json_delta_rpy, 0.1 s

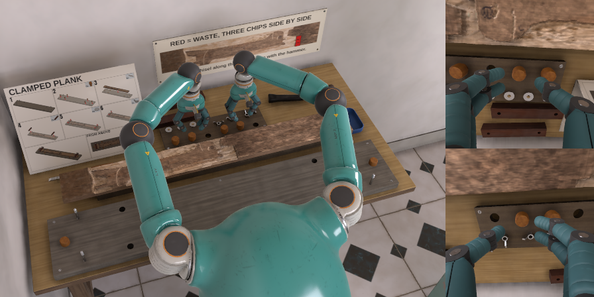R 629 -138 73, 0 -1 -100, 0 100 -1, 39, tips 0 -29 145, 12 28 147, -12 28 147. L 623 46 72, -1 1 -100, 0 100 1, 40, tips 0 29 146, 12 -28 146, -12 -28 147. Base. Camera -540 304 1376, 61 -19 -77, -30 -95 0

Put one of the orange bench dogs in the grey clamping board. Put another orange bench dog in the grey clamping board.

{"right": {"position": {"x": 1.0, "y": 1.2, "z": -0.5}}, "left": {"position": {"x": 1.1, "y": -1.1, "z": -0.7}}}
